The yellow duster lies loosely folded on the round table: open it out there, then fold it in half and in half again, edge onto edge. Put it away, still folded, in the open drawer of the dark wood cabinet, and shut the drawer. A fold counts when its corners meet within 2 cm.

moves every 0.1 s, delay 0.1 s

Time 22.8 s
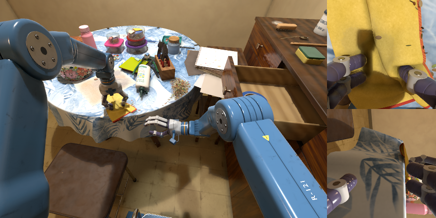C548 R484646354403517515483401502059t500461645i512537647m488537647e542566300 L443634377500600503595499531037t500528646i512474646m488474646e437528305 E509547

L497505469499492501500t500499500
L497505469t500499500m500499501
L498505479498498500500
Lt500499500
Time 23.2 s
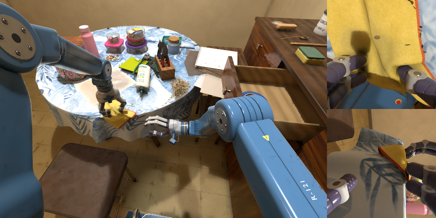C548 R484646354403517515483401502059t500461645i512537647m488537647e542566301 L442634367500600503592499538036t500528646i512475646m488474647e434522300 E509547

Lt500499500i500499501
Li500498501
L498505496499500501500
hold
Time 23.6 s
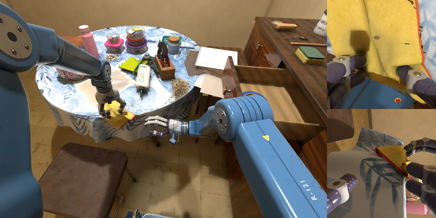C548 R484646354403517515483402502059t500461645i512537647m488537647e542566300 L442634367500600503592499539036t500527645i512475646m488473647e434522300 E509547

Li500498501
hold
Li500497501
Lt500499500
